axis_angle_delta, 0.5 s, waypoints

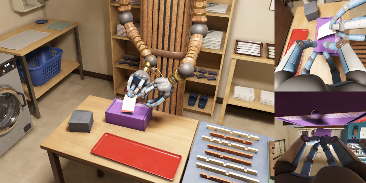R 513 4 159, 90 -10 -42, 37 67 64, 3, tips 0 -12 178, 10 0 179, 0 11 178, -11 0 179. L 553 119 182, 25 -67 -70, -71 -62 34, 36, tips 0 28 179, 28 0 179, 0 -28 179, -28 0 179. Base. Camera 1697 538 1026, -78 -32 -54, -38 92 0

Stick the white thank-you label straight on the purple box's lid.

right position: -0.9 -0.6 -3.6; rotation: 0.16 0.99 0.00 4.5; gripper: 0.0; thumb: 0.0 0.7 -0.4; index: -1.3 0.0 -0.8; middle: -0.1 -1.1 -0.6; ring: 1.3 0.2 -0.7
left position: 2.3 -10.6 -3.5; rotation: -0.05 0.91 -0.41 12.6; gripper: 3.6; thumb: 0.0 0.0 0.0; index: 0.0 0.0 0.0; middle: 0.0 0.0 0.0; ring: 0.0 0.0 0.0
base: 0.0 0.0 0.0
